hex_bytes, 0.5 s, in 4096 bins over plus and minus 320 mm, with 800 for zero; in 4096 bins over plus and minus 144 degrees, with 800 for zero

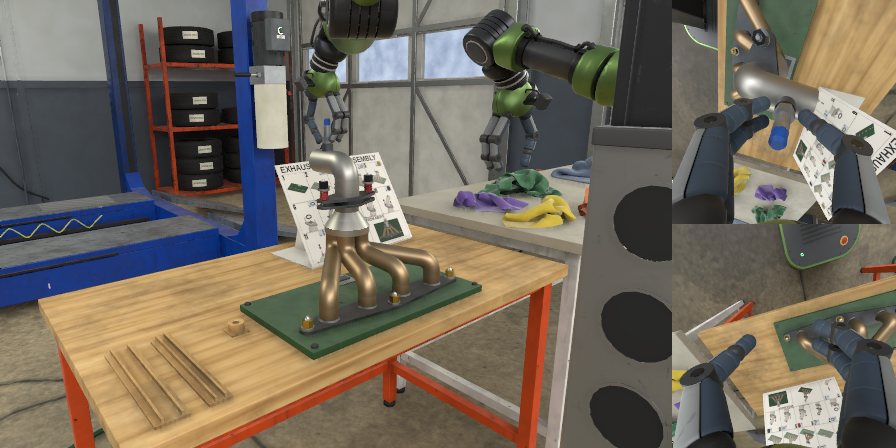R 340 132 978, 0 100 0, -88 0 -47, 62, tips 0 -40 145, 12 39 146, -12 39 147. L -22 92 1147, 9 99 -7, -76 12 64, 31, tips 0 24 145, 12 -23 147, -12 -24 147. Base. Camera 453, 0 25 97, 100 1 0

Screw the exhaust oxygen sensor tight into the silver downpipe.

8008008008008008008148008008008008008008008008008037FC7FC8337844A8C1A800800800800800800800800800800800800
